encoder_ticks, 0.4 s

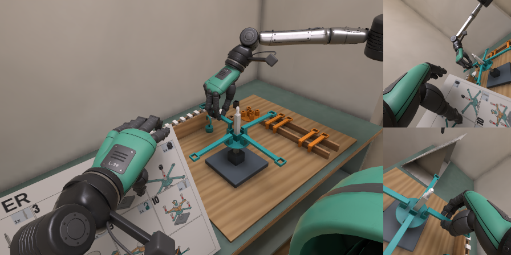R joints 99 33 -94 75 126 -61 -57, 558 -37 168, 2 8 -100, 1 100 8, 6, tips 14 35 124, 23 56 125, 6 57 125, -10 42 56, -22 42 51. L joints -5 40 37 134 102 -67 -46, 405 251 266, 54 -39 -74, -34 70 -62, 96, tips 15 12 123, 21 -106 124, 4 -106 125, -13 -107 122, -28 -104 102. Torso joints 254. Base. Camera 75 360 565, 70 -43 -57, -57 -82 -9
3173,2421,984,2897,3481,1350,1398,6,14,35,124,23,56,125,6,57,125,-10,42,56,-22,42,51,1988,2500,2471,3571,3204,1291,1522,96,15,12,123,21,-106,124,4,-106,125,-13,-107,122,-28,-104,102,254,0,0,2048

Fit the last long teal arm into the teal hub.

3170,2421,983,2900,3479,1354,1398,0,17,61,113,21,43,121,5,45,119,-11,43,56,-21,42,51,1988,2500,2471,3571,3204,1291,1522,96,15,12,123,21,-106,124,4,-106,125,-13,-107,122,-28,-104,102,254,0,0,2048
